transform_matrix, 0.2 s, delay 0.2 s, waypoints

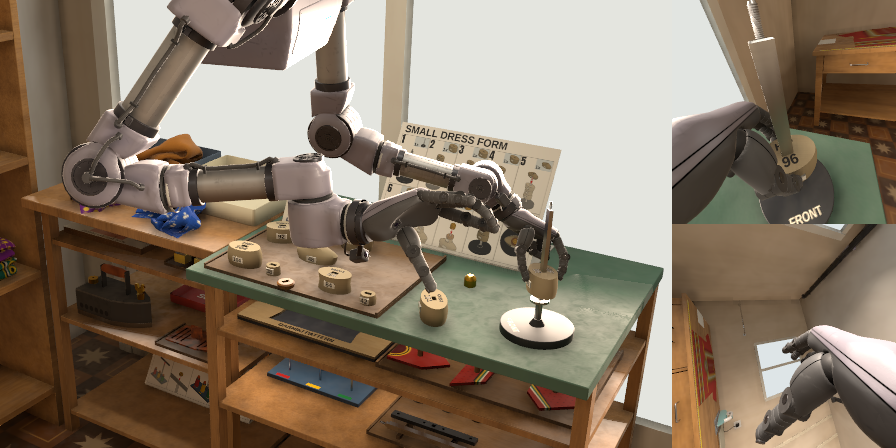R 381 -298 401, 80 -52 -32, 58 49 65, 96, tips 15 -12 123, 26 105 124, 5 106 125, -16 106 122, -40 102 103. L 475 270 128, 18 -40 -90, -92 -40 0, 50, tips 15 -14 124, 23 -79 125, 5 -79 125, -12 -43 56, -28 -40 51. Base. Camera 526 -1415 896, -26 89 -38, 96 28 2
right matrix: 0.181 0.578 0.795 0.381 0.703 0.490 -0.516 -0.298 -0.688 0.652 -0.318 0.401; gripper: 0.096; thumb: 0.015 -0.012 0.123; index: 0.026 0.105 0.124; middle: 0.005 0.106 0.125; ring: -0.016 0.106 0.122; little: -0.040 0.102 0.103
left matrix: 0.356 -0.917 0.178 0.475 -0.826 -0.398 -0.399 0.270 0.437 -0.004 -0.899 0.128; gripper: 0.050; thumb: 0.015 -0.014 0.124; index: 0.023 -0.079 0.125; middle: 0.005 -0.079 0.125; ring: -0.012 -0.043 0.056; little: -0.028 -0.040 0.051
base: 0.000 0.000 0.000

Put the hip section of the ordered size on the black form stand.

right matrix: 0.181 0.583 0.792 0.381 0.706 0.484 -0.517 -0.298 -0.685 0.652 -0.325 0.401
left matrix: 0.358 -0.916 0.179 0.474 -0.826 -0.400 -0.396 0.271 0.435 -0.006 -0.901 0.111; gripper: 0.052; thumb: 0.015 -0.013 0.124; index: 0.023 -0.081 0.125; middle: 0.005 -0.081 0.125; ring: -0.012 -0.042 0.056; little: -0.027 -0.039 0.051
base: 0.000 0.000 0.001
